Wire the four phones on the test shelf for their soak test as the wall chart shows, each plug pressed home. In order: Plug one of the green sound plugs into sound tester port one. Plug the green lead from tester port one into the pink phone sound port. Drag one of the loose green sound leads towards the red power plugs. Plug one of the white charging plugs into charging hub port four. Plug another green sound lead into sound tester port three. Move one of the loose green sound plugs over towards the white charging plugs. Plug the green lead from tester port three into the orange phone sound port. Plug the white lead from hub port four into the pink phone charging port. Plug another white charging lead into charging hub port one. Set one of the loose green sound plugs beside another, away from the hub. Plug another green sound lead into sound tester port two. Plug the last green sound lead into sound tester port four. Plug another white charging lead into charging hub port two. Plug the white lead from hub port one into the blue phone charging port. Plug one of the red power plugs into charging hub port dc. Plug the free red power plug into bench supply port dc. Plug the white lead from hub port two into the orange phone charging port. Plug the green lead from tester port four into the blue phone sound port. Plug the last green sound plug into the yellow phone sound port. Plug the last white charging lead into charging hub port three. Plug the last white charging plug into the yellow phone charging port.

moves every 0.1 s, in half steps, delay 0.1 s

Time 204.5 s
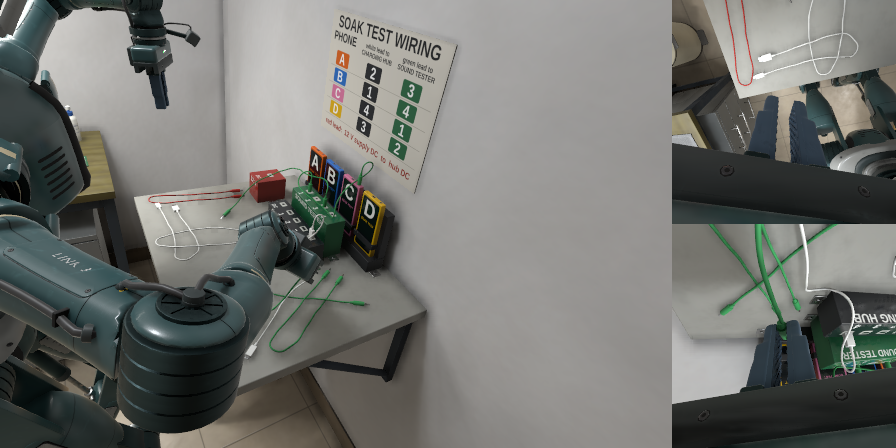C534 R505630397531577556412501547008e483565295 L415578465507600502510501401013e344535497

R403494521500426500500
R403492521500426500500
R401492519500426500500
R399490521502426500500
R399492521500426502500e521508547
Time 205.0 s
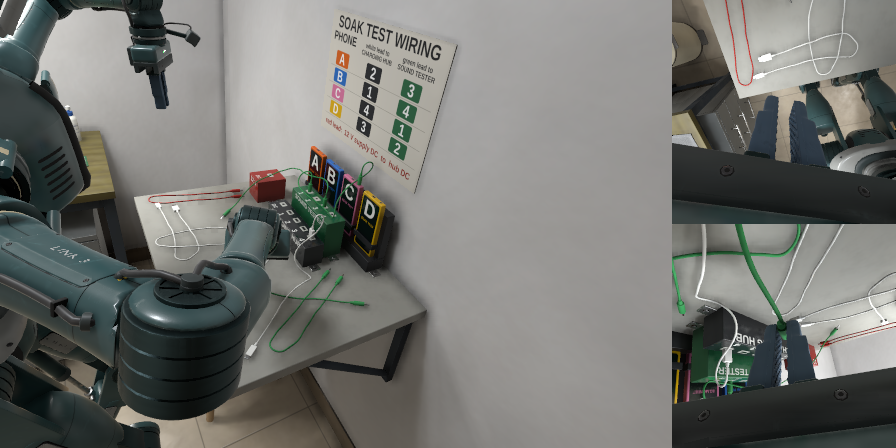C534 R479627403489577563402501481008e484562297 L415578465507600502510501401013e344534497

R401494521500426502500e523508561
R403496519500426500500e524508575
R405504517500426500500
R414518516502432500500
R432554512502450502500
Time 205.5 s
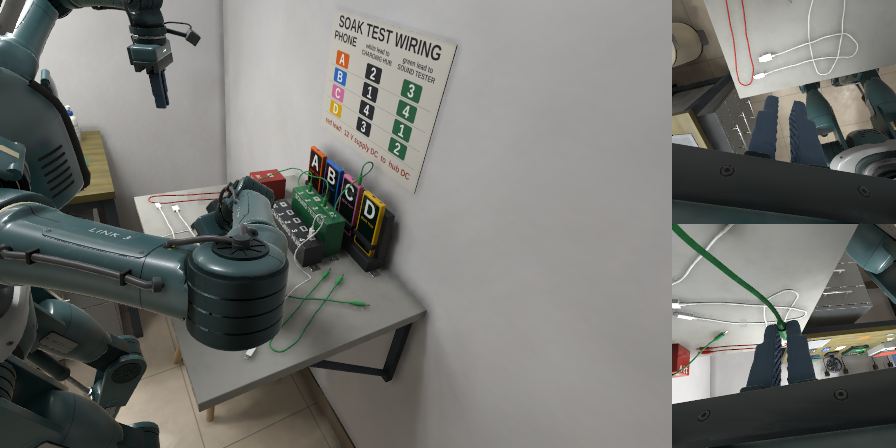C534 R452626409451577540438500422008e490565315 L415578465507600502510501401013e344534497

R453582507500472502500
R478592500500488500500
R498584496e498536516
R506562497e499522508
R506536499e498520500
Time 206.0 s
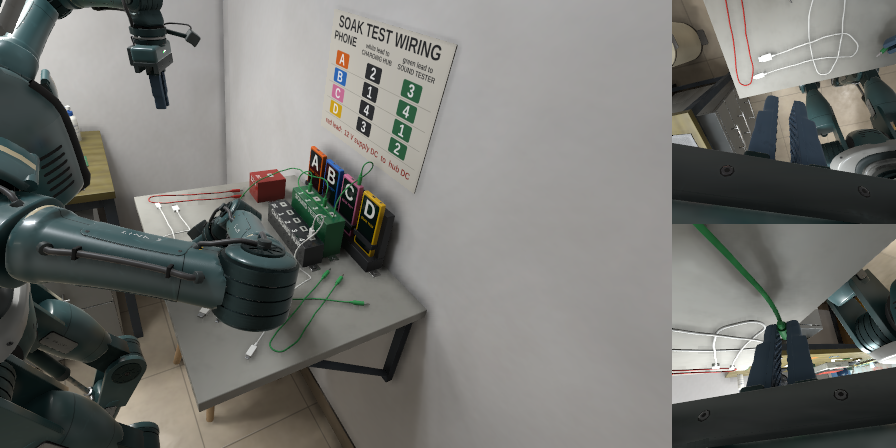C534 R441647410441577526460500408008e491577329 L415578465507600502510501401013e344534497

R504516498e498510500
hold
R500500500
hold
R500500500500500500510 L502502500500500500528
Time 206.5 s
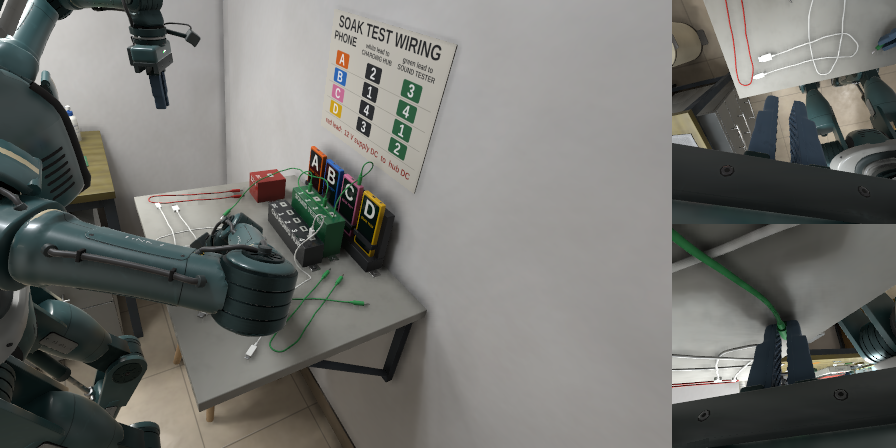C534 R442652410441577526460500409008e491580329 L415578465507600502510501401013e344535497

L508512503500498504500
R502498498 L517528508499494510500
R511488495 L534552516496482518500
R521474490 L549574526495470526500
R538448480498498498500 L559590531493466527500e593500498
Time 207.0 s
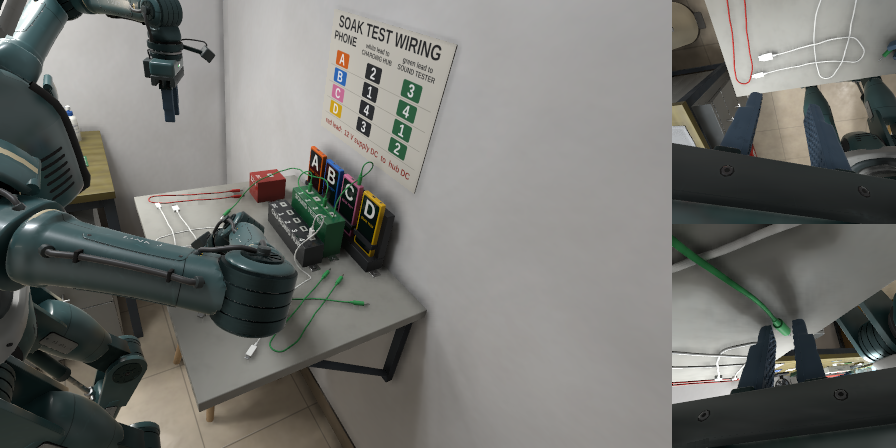C534 R444650409442577526460500409018e491579328 L420587467497600500519501402041e350534497

R550424467497492494496 L563598531491464527500e599512497
R551406456494474483500 L565600534489464527500e601530497
R546398447493454475500 L564602535487462525500e601556499
R543396440493446471500 L564602535485462524500e595576499
R539398438495446471500 L563598533483462524500e594584491
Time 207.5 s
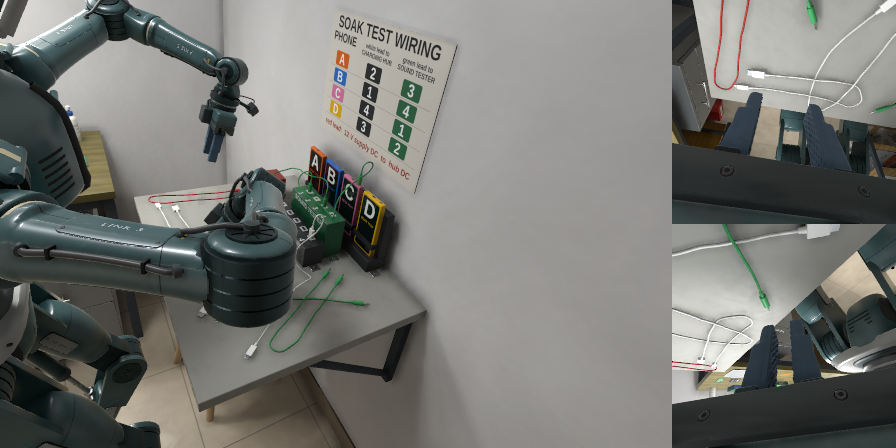C534 R456626398449585510482501402014e491565320 L437614476473595485551501414041e377540497

R537402440499448472500 L557592529481460524500
R534408446501450474500 L549586526479460522500
R532408445505448474500 L538578518478460520500
R535404442507444473500e479454457 L525572509476460517500
R537402440511438471500e474458449 L512558499483468512500
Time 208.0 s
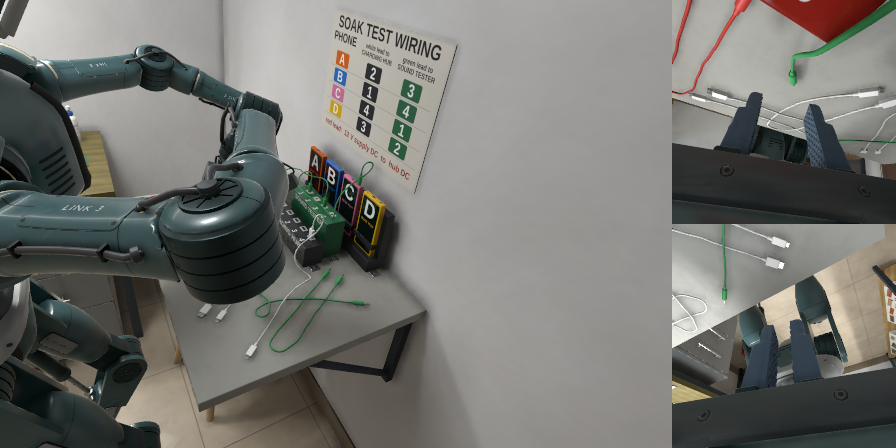C534 R465600382473596493531501405014e487550313 L450638483464582455579501439041e400565491

R537404442516434470500 L503540494491484505500
R530422451519436472500 L498522496
R520446466521440478500 L500508498500500500500
R512468481516452484500
R507486493511468489500
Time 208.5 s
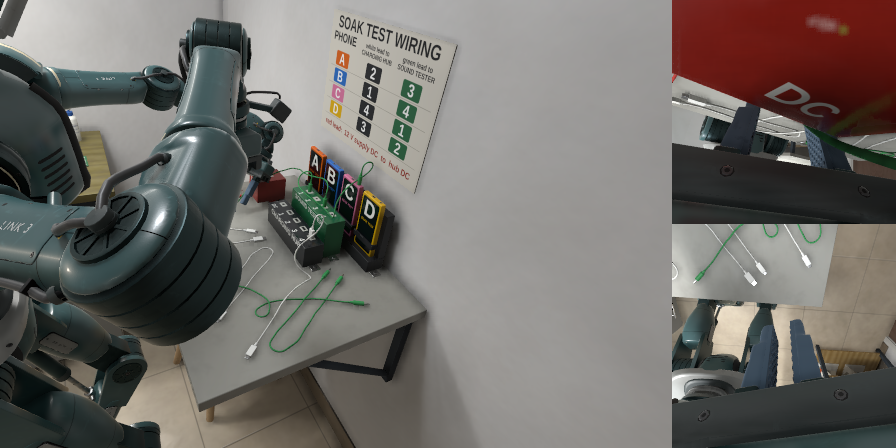C534 R473579369501600503578501437014e480545298 L451646482466577447585501448041e403575488

R502496498507484495500
hold
hold
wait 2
L498502498500498500479
L491508487506494497500
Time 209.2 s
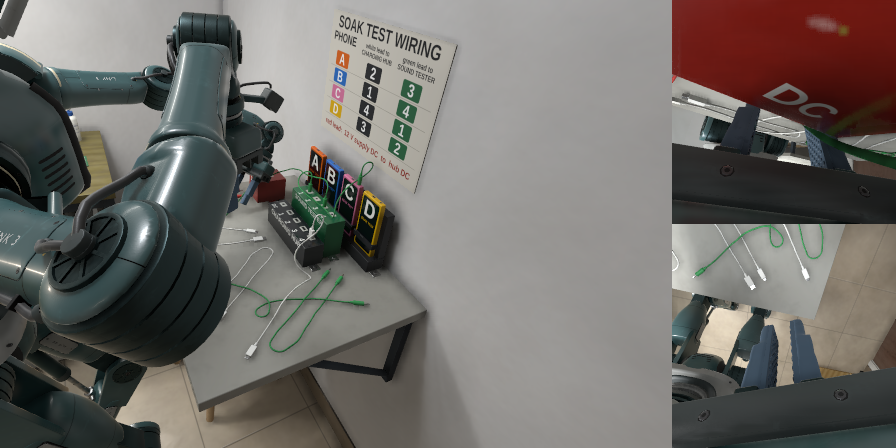C534 R473578369504600507584500446014e479546294 L451646482466577447585501447041e403575488

L485514476515488494500
L479518471517484492500
L479518469515484492500
L488514479511490493500
L495512489e494492503
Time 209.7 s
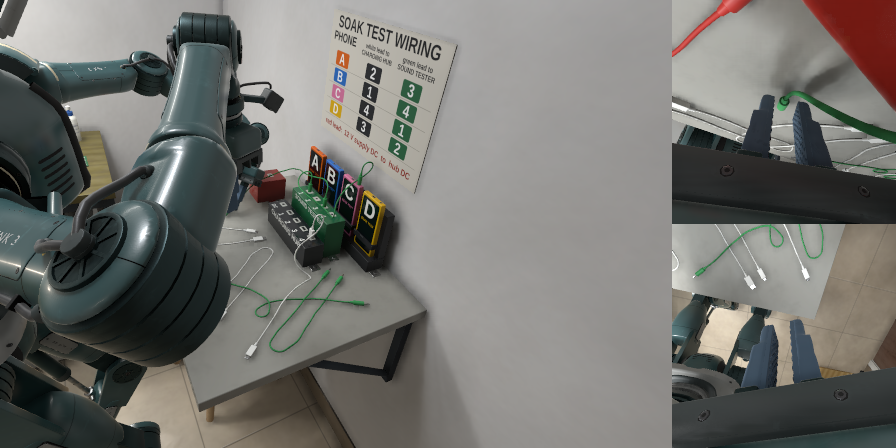C534 R473578369504600507584501446014e479546294 L447650476476585453590502457020e393569496

L498508496e504498498
R500500500 L500504498
hold
hold
L500500500500500500480
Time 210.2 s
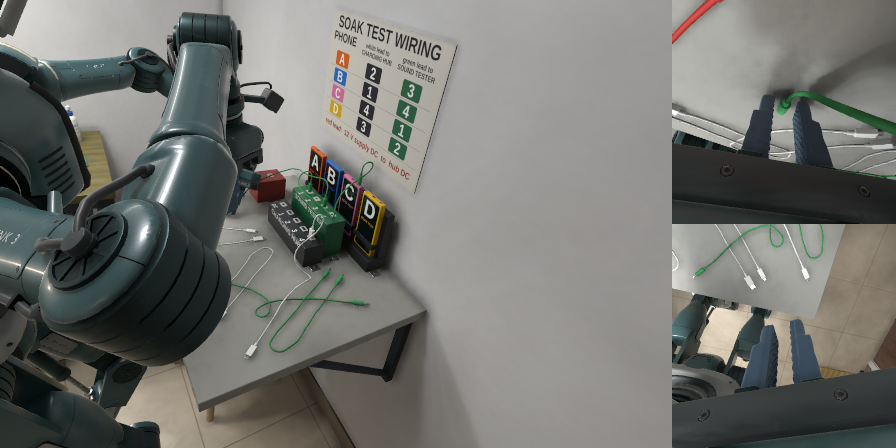C534 R473578369504600507584501446014e479546294 L446652474478586454591501458020e392568496

hold
hold
hold
hold
hold
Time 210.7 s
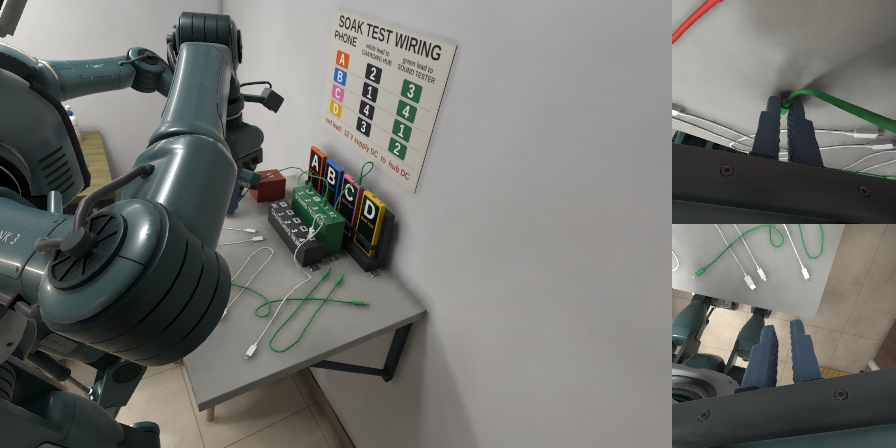C534 R473578369504600507584500446014e479546294 L446652474478586454591501458009e392568496

L498484496
L501464494
L513434495504508496500
L526412499511516495500
L551408510526522487500e525432477
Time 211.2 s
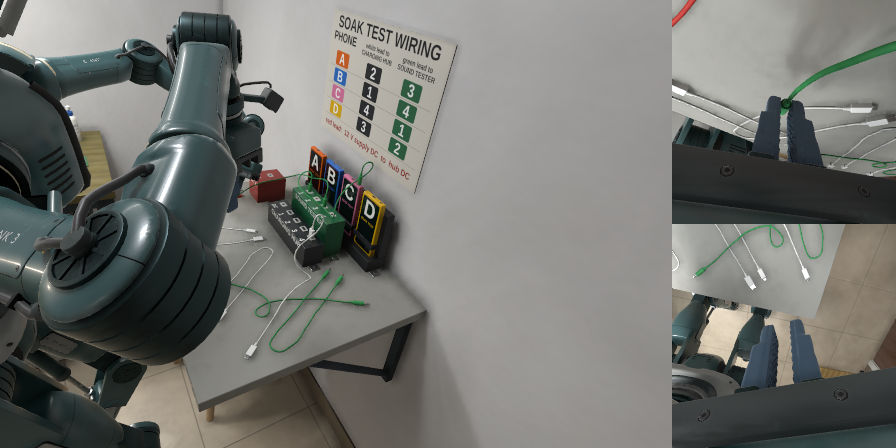C534 R473578369504600507584500446014e479546294 L448641473478588457589500455009e391564497

L574416522537526478500
L589420530541528472500
L597422533544528469500
L599424533542528465500
L599424535541526462500e522454464
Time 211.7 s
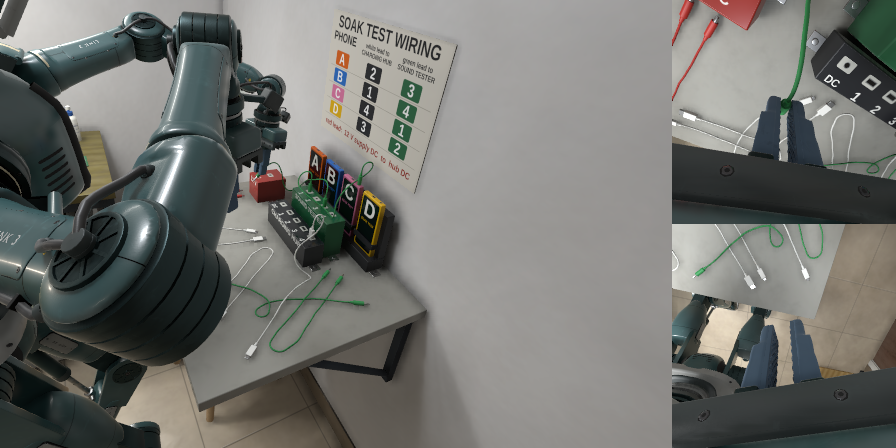C534 R473578369504600507584500446014e479546294 L470618480494600495575501434009e399547488

L599424535539526460500
L599424535539526456500
L597430535538526452500
L593440535538524448500
L575466529534516451500
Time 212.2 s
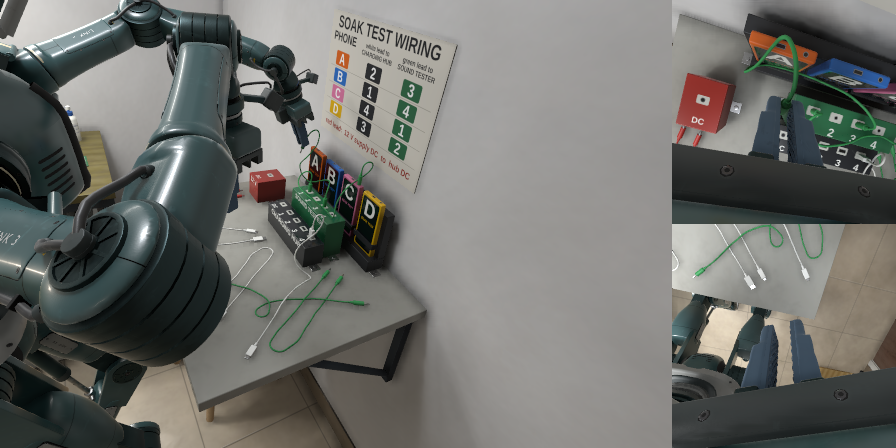C534 R473578369504600507584500446014e479546294 L497597490537589527557501418009e403538481

L554492520527508459500e493506509
L531514514515504476500
L515524508503502490500
L507516505
L502508500
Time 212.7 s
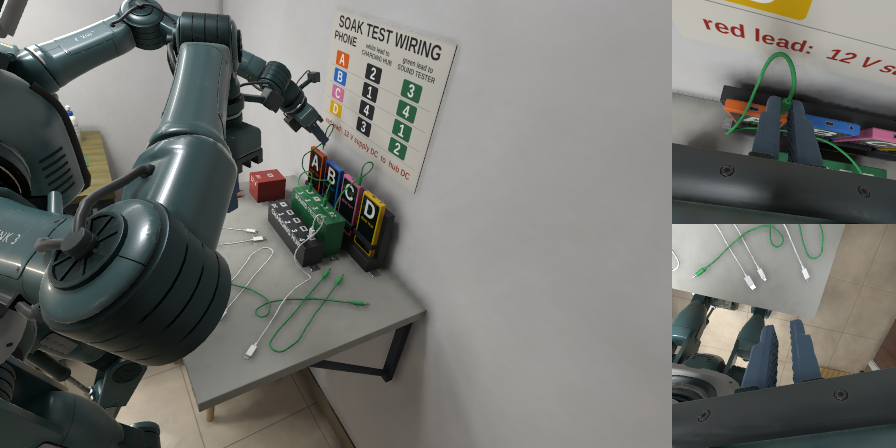C534 R473578369504600507584500446014e479546294 L508597494559572536551501414009e402539482

hold
hold
hold
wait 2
L498504500
L496510500
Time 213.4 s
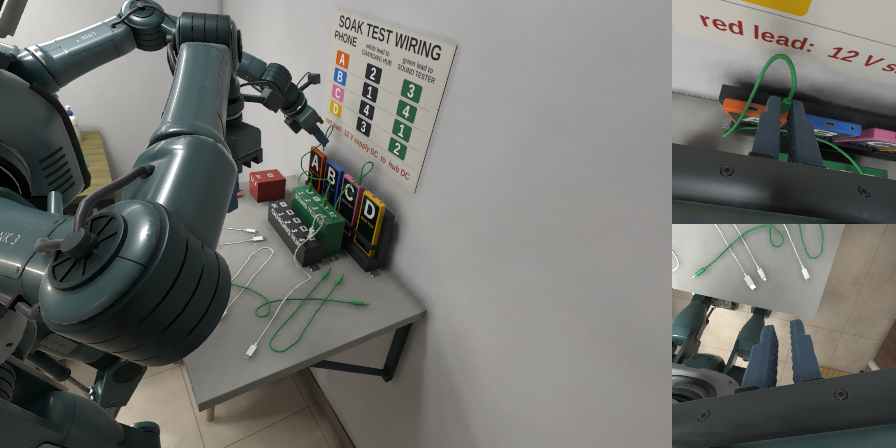C534 R473578369504600507584500446014e479546294 L508598493559572536551501414009e403540482

L498514500502500498500
L500512502e499512506
L500506500500500500500e499518510
L502502502e499514508
L504500502e502508502
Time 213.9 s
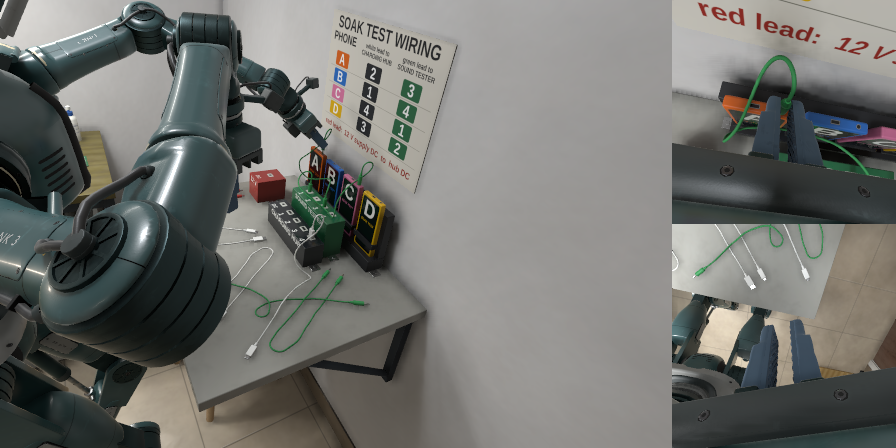C534 R473578369504600507584501446014e479546294 L508600494559571537552501414009e402542483

L504500502
L504502500
hold
L500502500
hold
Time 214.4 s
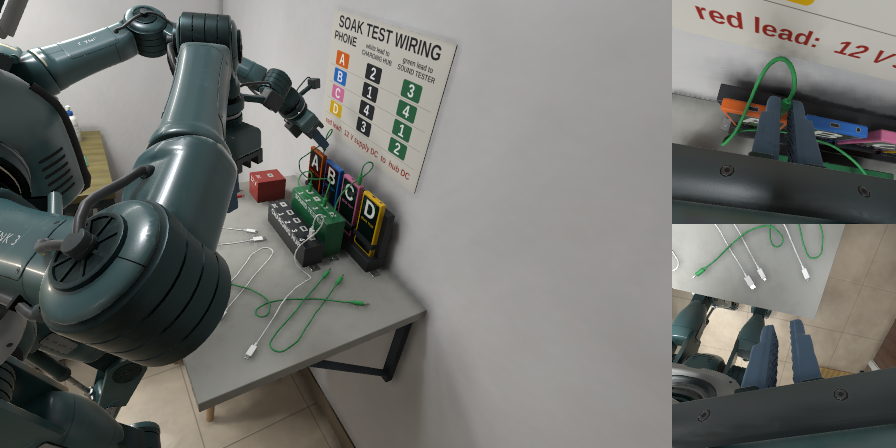C534 R473578369504600507584500446014e479546294 L509600494560571537552501414009e403544483

L498504500
L498506500
L498508500
L498508500
hold
L498506500
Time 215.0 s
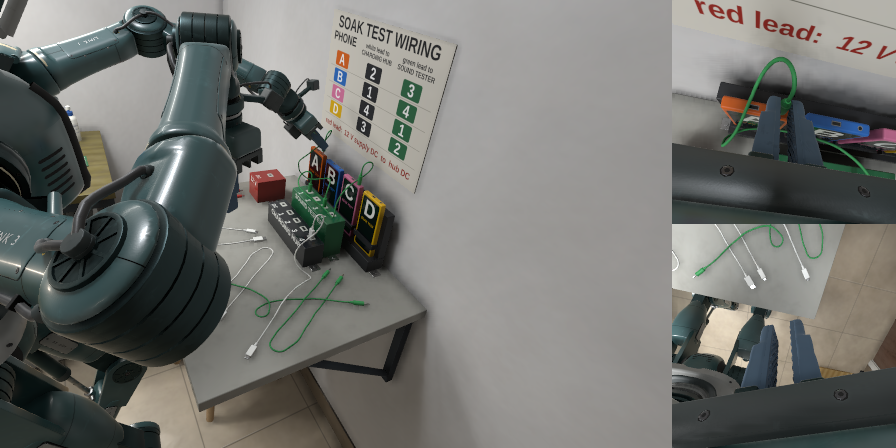C534 R473578369504600507584500446014e479546294 L508601494560571537552501414009e403544484

hold
hold
L496520498
L496532498
L494534497
L492536497
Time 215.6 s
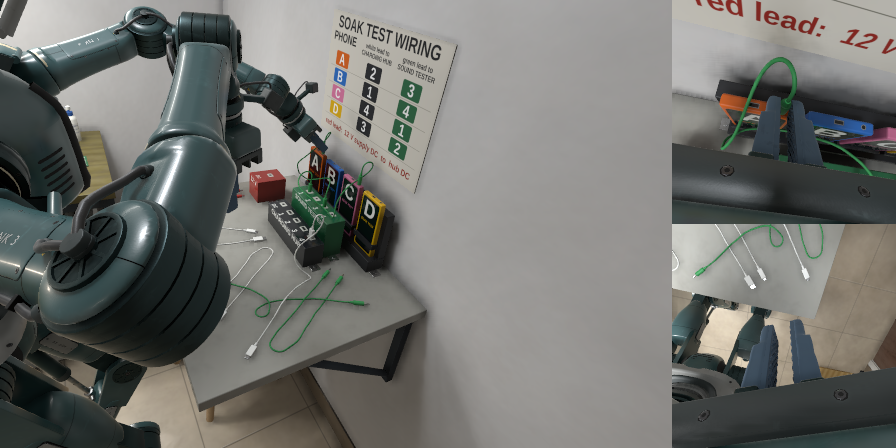C534 R473578369504600507584500446014e479546294 L508603494561570537552501414009e403544484

L494532497
L498530500
L498520500
L500506500
L500500500
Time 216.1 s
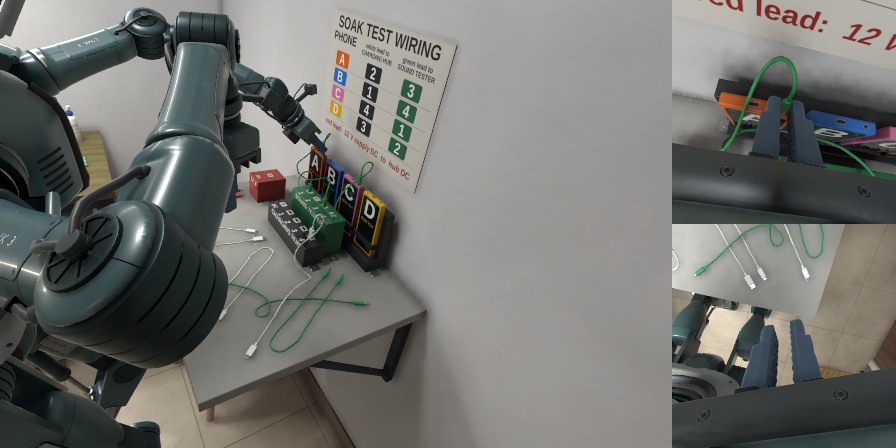C534 R473578368504600507584500446014e479546294 L508604494561569538551501414009e403545484

L500496500
hold
hold
R504514502496498504527 L500498500500500500510
R509534505489498507500e508500515 L498498500500500500509
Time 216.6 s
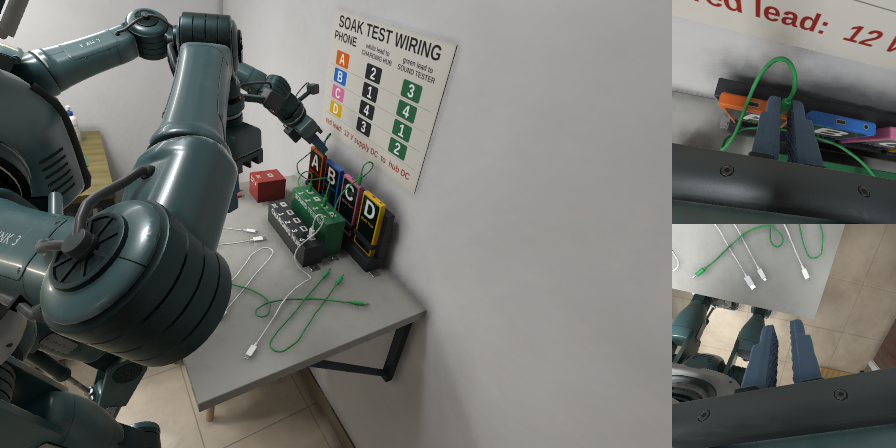C534 R473578369504600507584501446014e479546294 L508604494559572537551501414009e403545484

R517564508481494512500 L491490493
R523592509474492515500 L477478487
R529612511470490517500 L454458477498500502500
R533618512470488517500e531538564 L427446466495502506495
R533620512468488516500e528536572 L402450461492508513500
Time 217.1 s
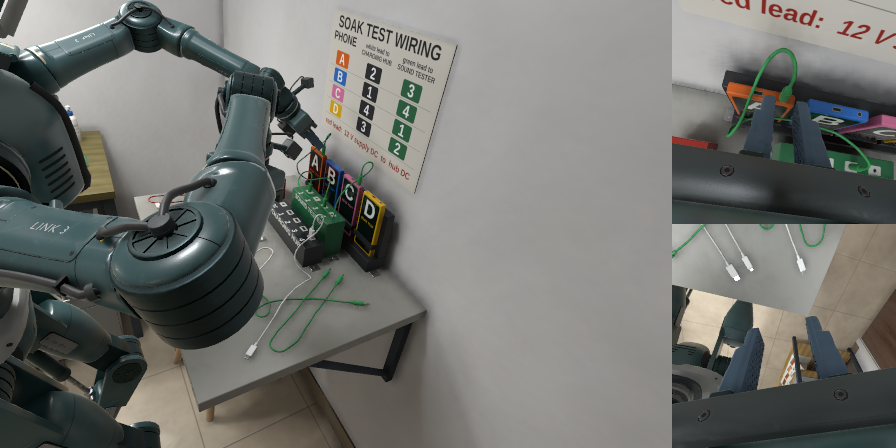C534 R479598371492599487587501451041e485551304 L503599491559572536551501414018e398540486

R531622514466488514500e525540579 L382460460490514521500
R531620514466488514500 L374470461487516523500e404472527
R529616509464488516500 L372476461487516523500e405480525
R520602502464486514500 L370480461489516525500e407490522
R510584497469488511500 L368480461489516525500e407500518
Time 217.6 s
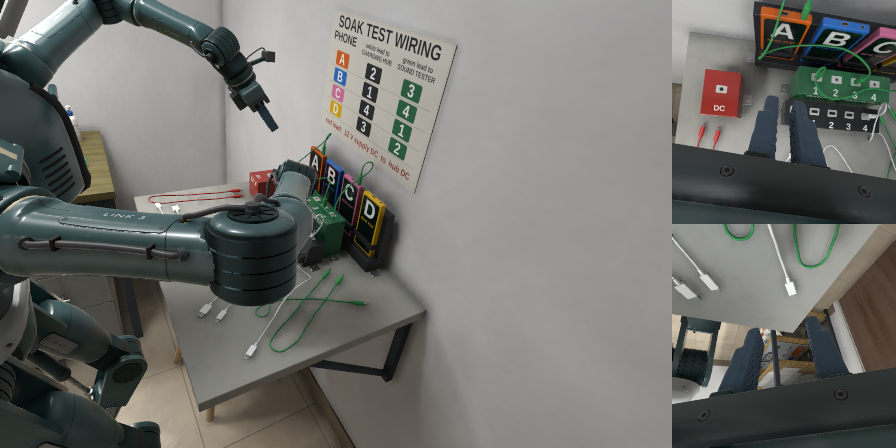C534 R487631374480587454592501461041e491564327 L472588481550583523542501409013e374531493

R503556494481492506500 L368480461491516525500e410506514
R499534494492498501500 L368478461491518525500e414512510
R499516494 L368478461491520527500e421516507
L371480463491520529500e431520504
L387482467492520531500e452514501
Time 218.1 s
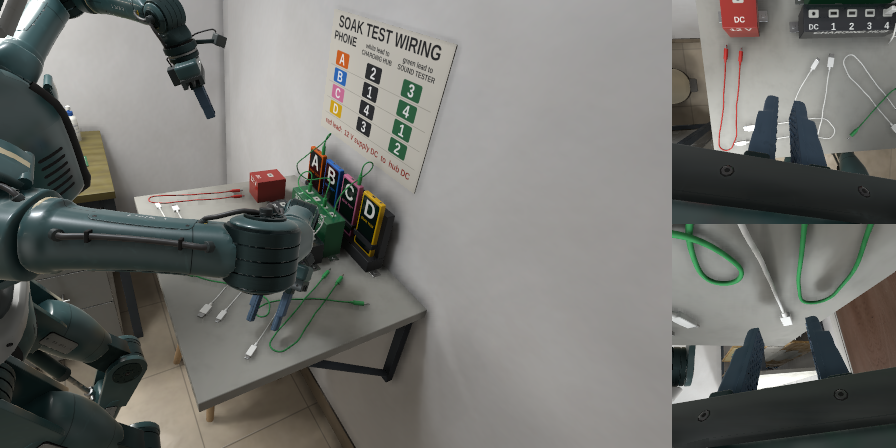C534 R488645372478577439594500466041e491572338 L436582471532594510527501404013e349533497

L408486474494520532500e472504497
L440490481497518528500
L469494490498514522500
L488498497496508514500
hold
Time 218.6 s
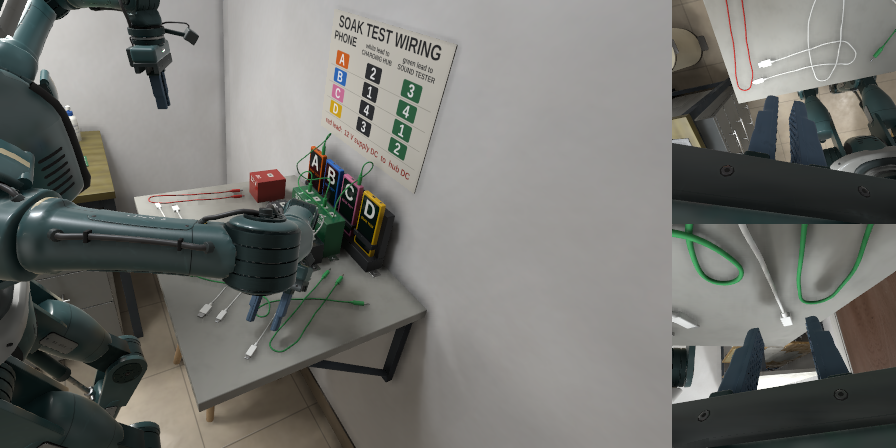C534 R488645372478577440594500466041e491572337 L415578465509600503511502401013e343534497

hold
hold
R496508485500498500481
R489518469
R486522460500498500500
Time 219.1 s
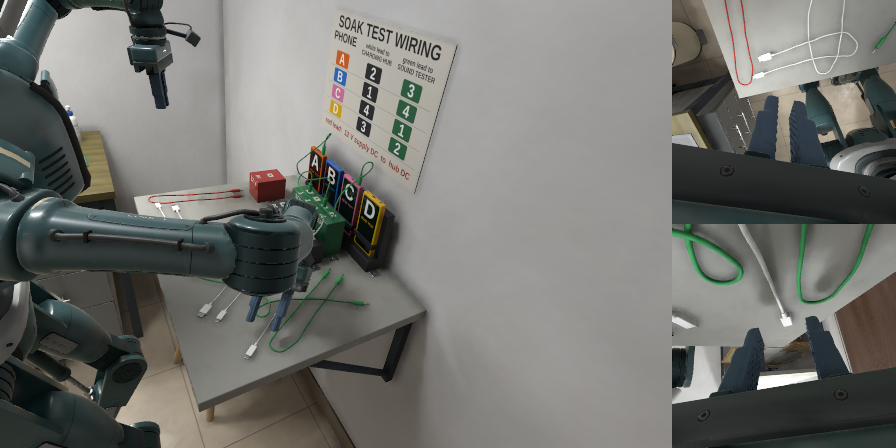C534 R488645371479577440594500466037e491573336 L415578465507600501510501400013e343534497

R488520462500498502500
R493520477
R497518492
R498512498
R500506500
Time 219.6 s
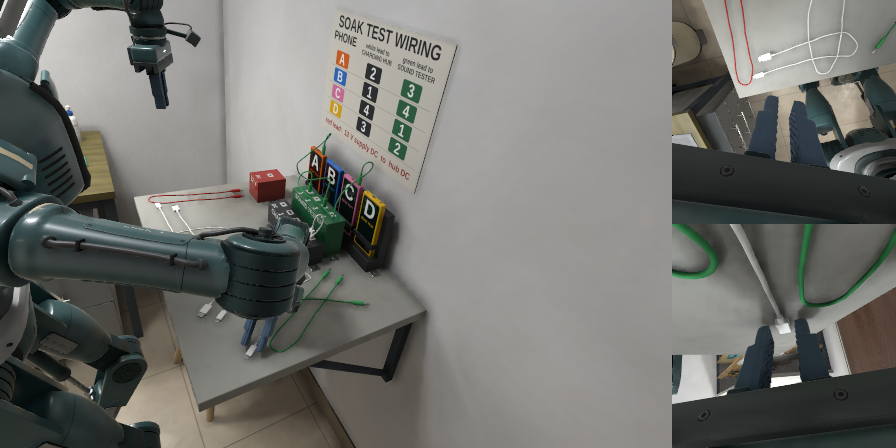C534 R485651364479577439595500468022e491575331 L415578465507600501510501400013e343534497

R500504500
R500502500
R500502500500500500479
hold
hold
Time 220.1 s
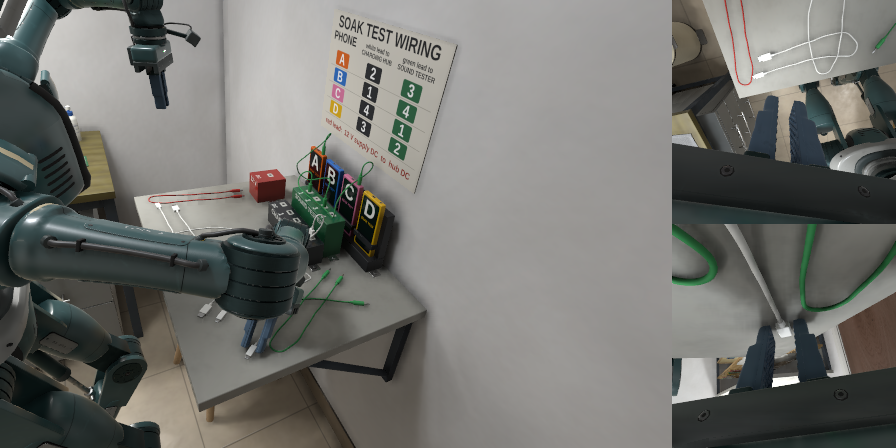C534 R485652364479576439595500468015e491575331 L415578465507600501510501400013e343534497

hold
hold
hold
R500484498
R500464502
R506436517504508498500
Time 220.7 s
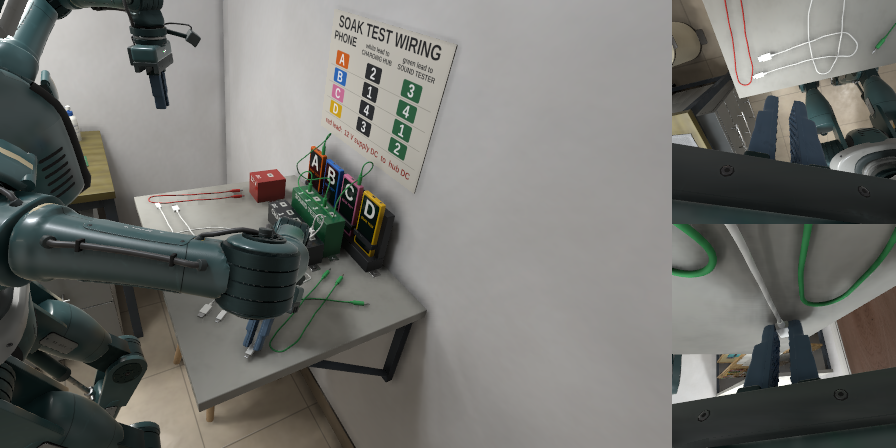C534 R485649363479577439595500468011e491575330 L415578465507600501510501400013e343534497

R516416536511516495500
R529418566525522489500
R538430593538526482500
R544438608541526478500
R545444614541524476500
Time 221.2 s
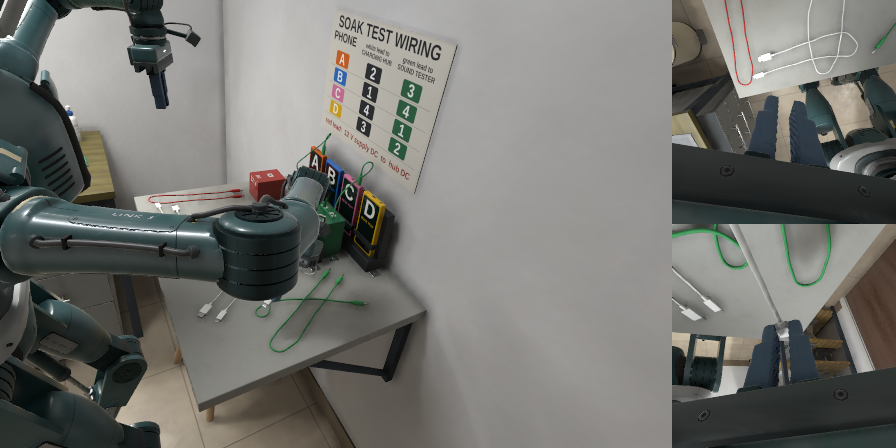C534 R492629380479590462587500451011e492565329 L415578465507600501510501400013e343534497

R547446616539524474500e496470532
R547448616537524472500e494468536
R549448616538522470500
R549448618538522468500
R549446618536522466500
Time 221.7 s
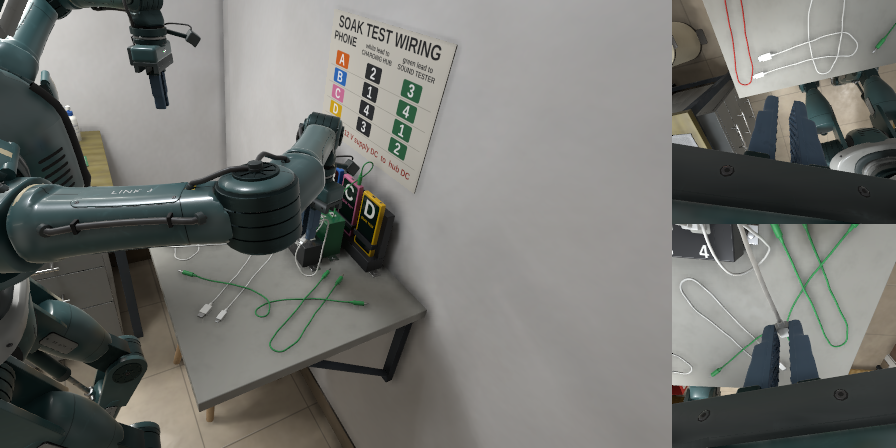C534 R506614412499600499574500433011e490558338 L415578465507600501510501400013e343534497

R549446618534520464500
R549448618535520462500
R549450616535522458500
R548454612533522453500
R546462606534520450500
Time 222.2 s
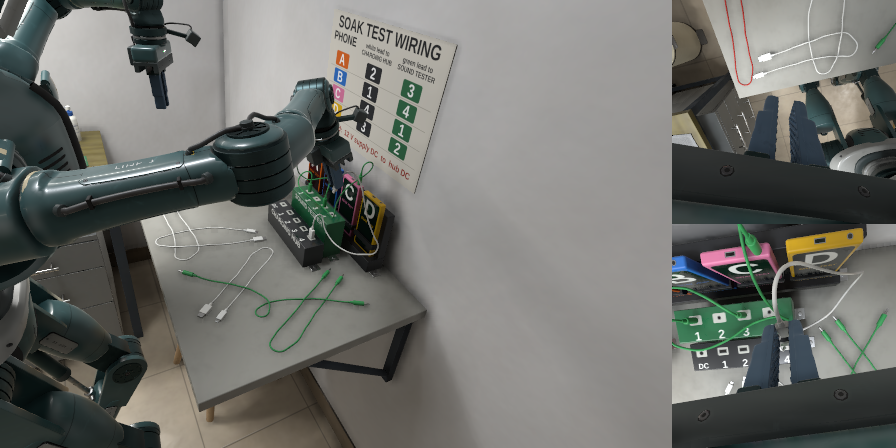C534 R519599443537589526558500419011e486552354 L415578465507600501510501400013e343534497

R541480585532512451500
R531500560527506457500
R522518535517500474500
R512524515
R506518505
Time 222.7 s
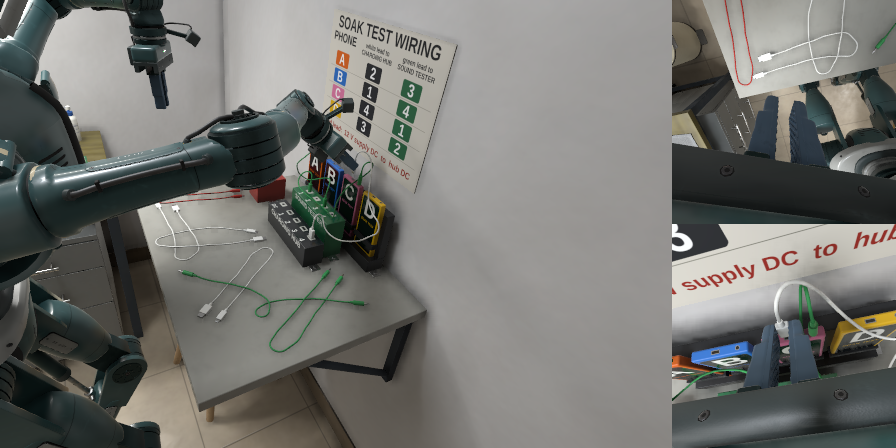C534 R528597460566564539551499414011e482554365 L415578465507600501510501400013e343534497

hold
R500502500
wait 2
R500506500
R500510500502500498500
R502512500
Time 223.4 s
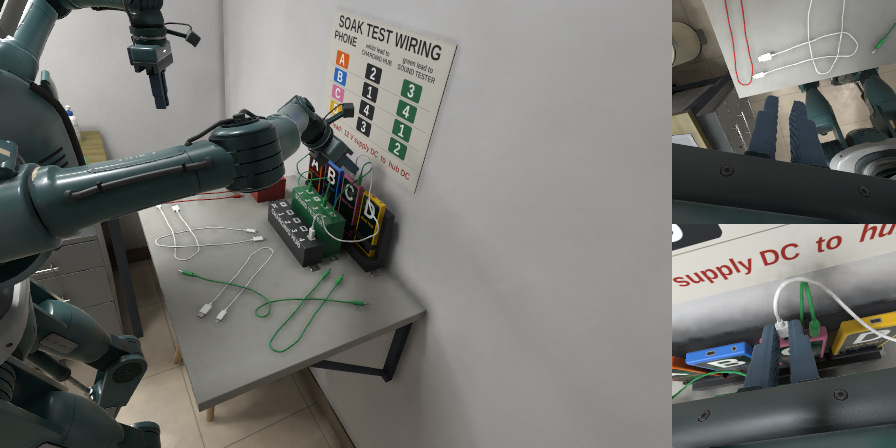C534 R529600461566564539552499414011e482555366 L415578465507600501510501400013e343534497

R502512498
R500510500
R500512500
R500514500
R500514500
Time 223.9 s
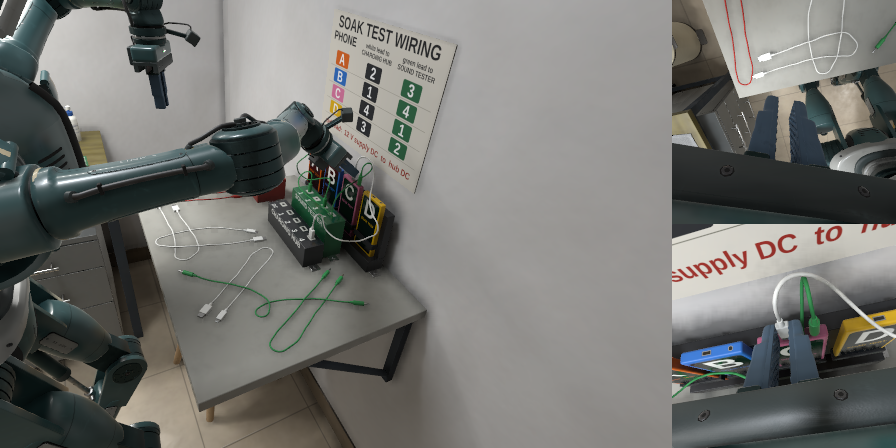C534 R529601461567563540552500414011e482556365 L415578465507600501510501400013e343534497

hold
R500514500
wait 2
R502520500
R502526500
R502530500
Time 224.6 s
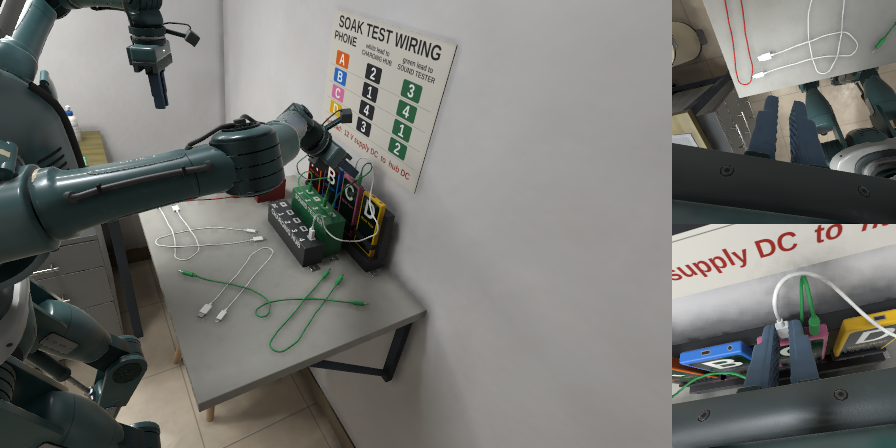C534 R529602461567562540552500414011e482557365 L414578465507600501510501400013e343534497

R502536500
R504536502
R504528502
R504518502
R500508500
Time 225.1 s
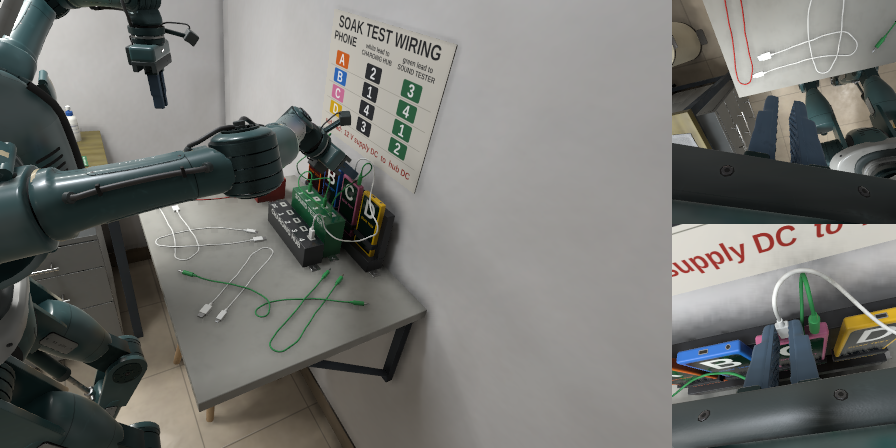C534 R529603461568561541552500414011e482558366 L414578464507600502510501400013e343534497

R500502500
R500498500
hold
hold
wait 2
R498496500
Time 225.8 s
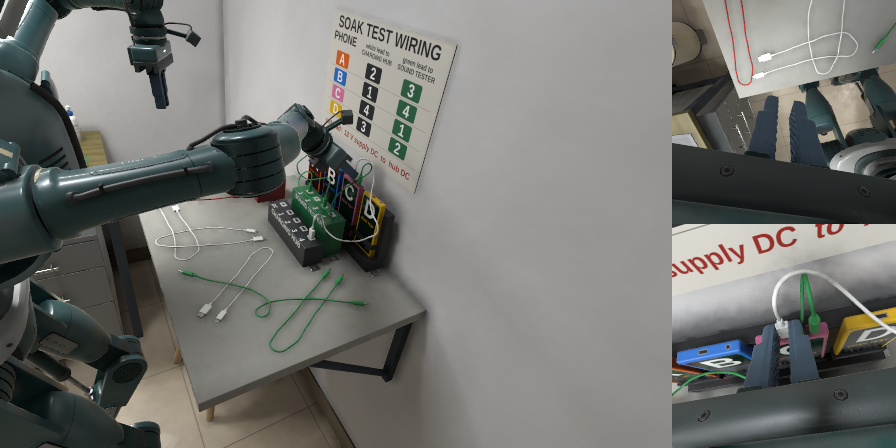C534 R529603461566564540552500414011e482557366 L415578465507600501510501400013e343534497

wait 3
R500498500500500500510 L502516500500504504528
R498498500500500500508 L504536498499508512500
R491490495 L506566499500520522500
R480482484 L510592501501530530500e570498504
R460466465498500502500 L512612501502536534500e590502502
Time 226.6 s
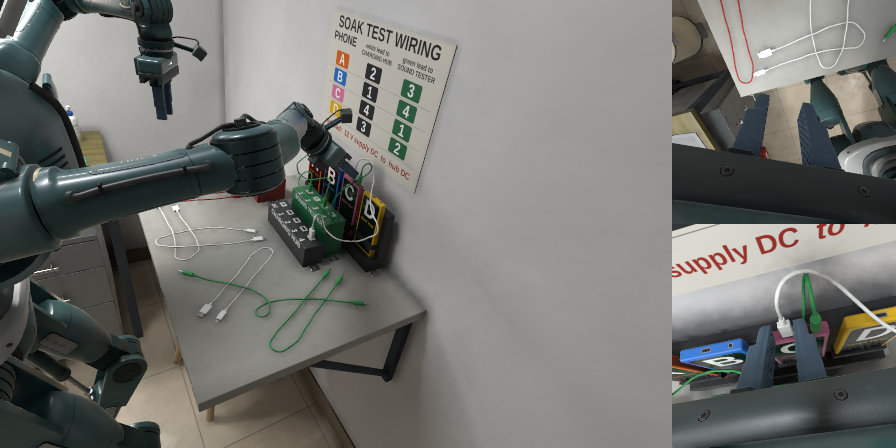C534 R528602461566564540552500414019e482556365 L416586465498600501502501400033e349535497

R442454443495498506494 L512622501506540537500e608528506
R435454420492494513500 L510624501508540537500
R437464400488490521500e515452405 L512624501512540536500
R440474391483488522500 L510620501516544536500e621566482
R440478387484486520500 L508614501518546534500
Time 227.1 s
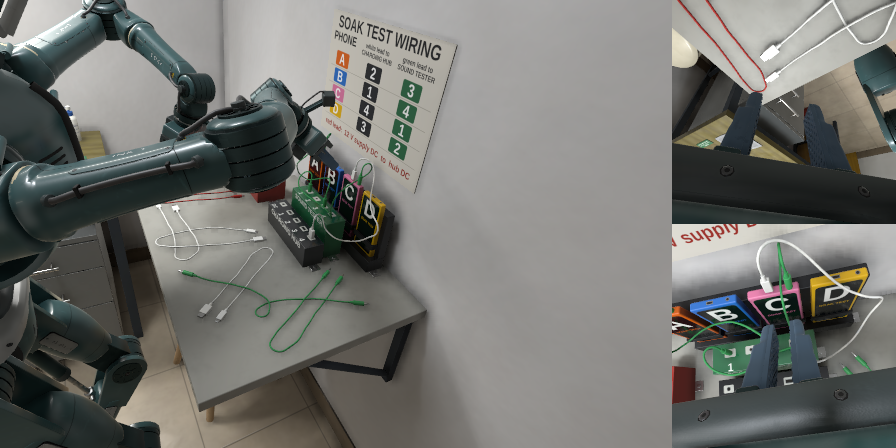C534 R513591444559571539555500417013e486545348 L419619465465593514465501406041e379542497

R438480386484486520500 L502598504519542530500
R441480383484486520500 L497576508519538526500
R441482383484486520500 L495552507512524515500
R441482383482486520500 L495534506
R439482382480486520500 L496518504500502500500
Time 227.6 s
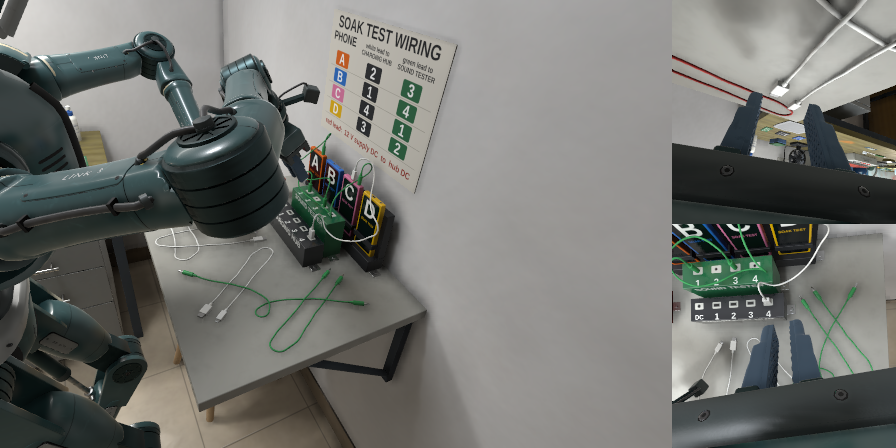C534 R497585413539585535566500425013e486541320 L419643466452577543434501425041e403558488

R439480382480484520500e476504413 L498504502500500500500
R441480383480484520500e471506416
R442482387478482520500e472512426
R449484402473480521500e478508449
R459486419471482521500
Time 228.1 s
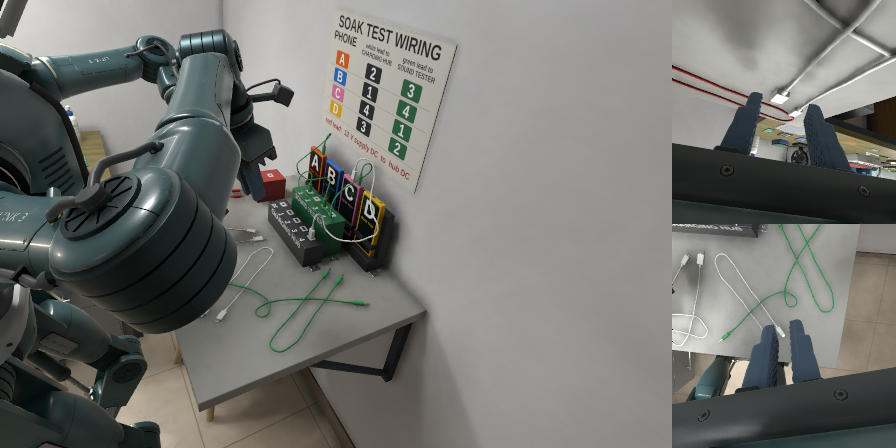C534 R480580381519595523577500436013e479543296 L419645467452577543434501425041e403559488

R474490449476484517500 L500500500
R487496474482488514500
R495498491489494509500
R498500498
hold
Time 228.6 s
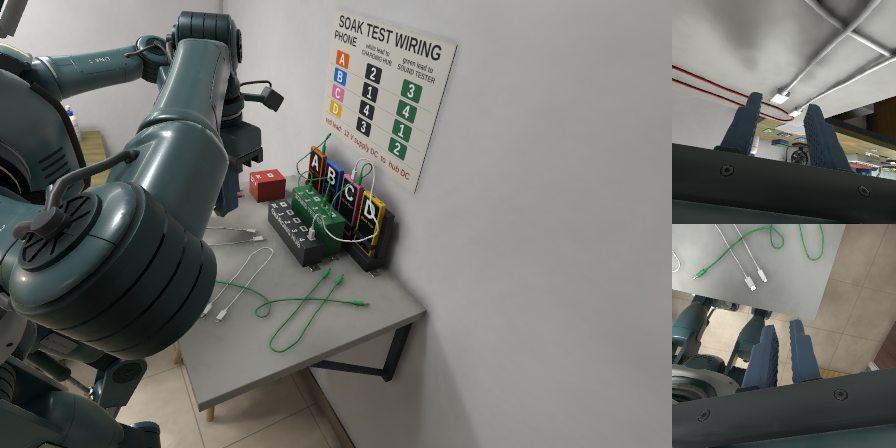C534 R473577369504600507584500446013e477543293 L419645467452577543434501425041e403559488

hold
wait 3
R502502500
hold
hold
hold
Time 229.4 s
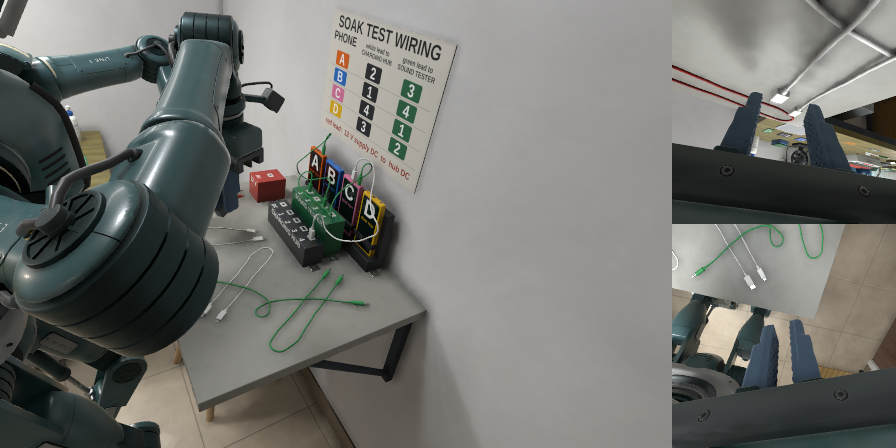C534 R474578369504600506584500446013e477543293 L419645467452577543434501425041e403559488

L486510513500500500490
L473518525
L469520529e469516525
L471520527e467526524
L480520516e478524516
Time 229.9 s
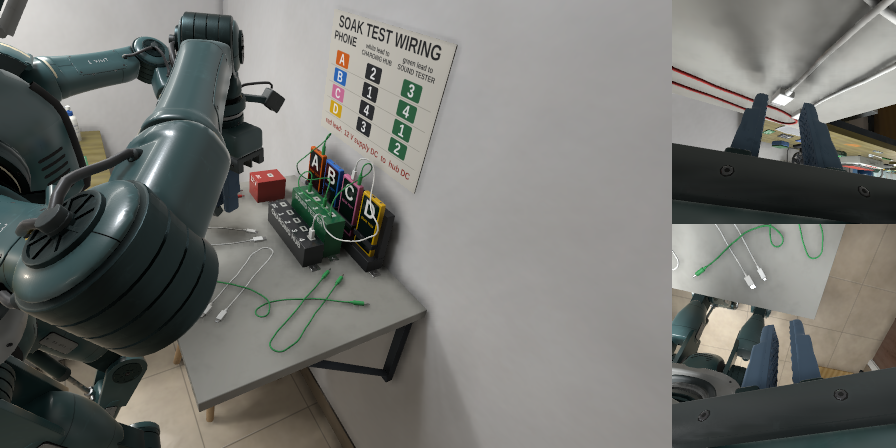C534 R474578369504600507584501446013e477543293 L413649472452577543434501425031e399561491

L491518507e493516505
L498512504e502504500
L500506502e502500498
L500504500500500500469e502504498
hold
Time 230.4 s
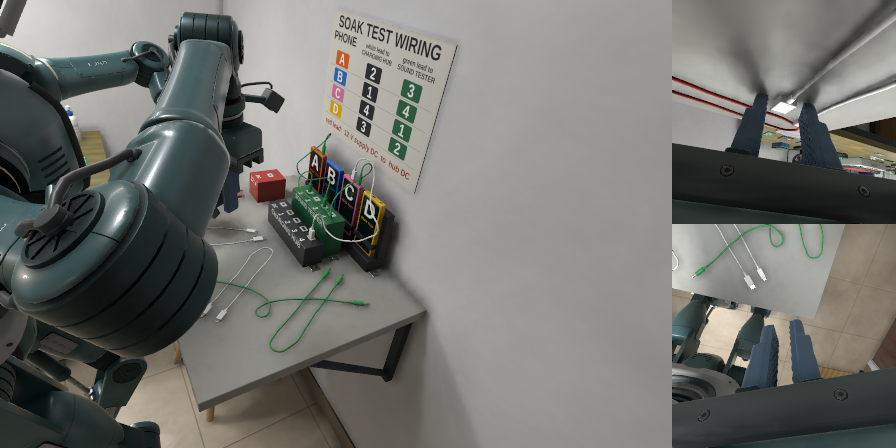C534 R473578369504600507584501446013e477543293 L412652474452576543434501425030e396564493

hold
hold
hold
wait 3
L497490508500494500500
L494474517500484500500
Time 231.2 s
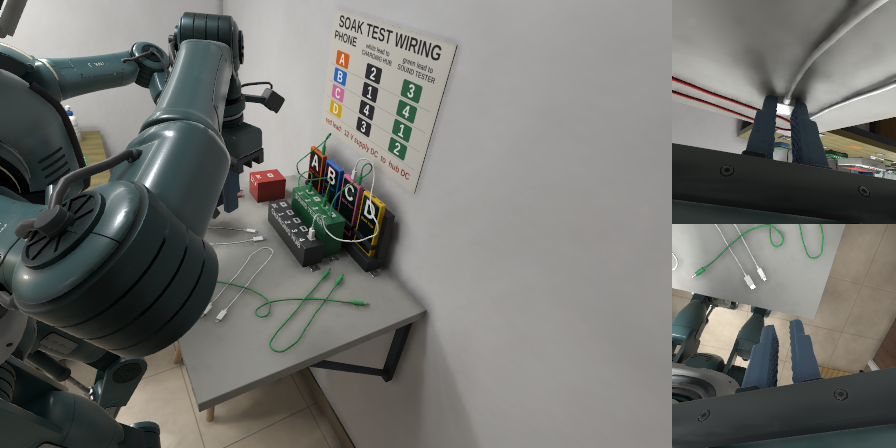C534 R474578369504600507584501446013e477543293 L412652474452576543434501425015e396564493

L490454535500468500500
L484440551500454500500
L483436560500442500500
L483440564500434498500
L485446563499432492500
